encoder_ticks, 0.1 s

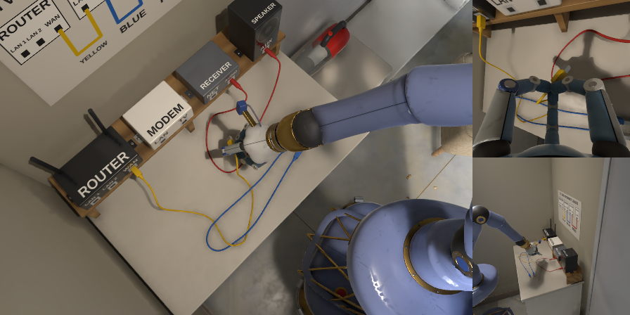R joints 33 29 32 125 117 4 9, 562 20 102, 55 23 -80, -52 -65 -55, 1, tips 0 -8 132, 7 3 130, -6 7 133. Torso joints 478. Camera 408 256 996, 15 -24 -96, -86 -51 -1
2427,2374,2407,3475,3375,2098,2149,1,0,-8,132,7,3,130,-6,7,133,478

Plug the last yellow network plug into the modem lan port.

2346,2425,2271,3507,3508,2421,1955,0,0,0,126,0,0,125,5,-3,123,478
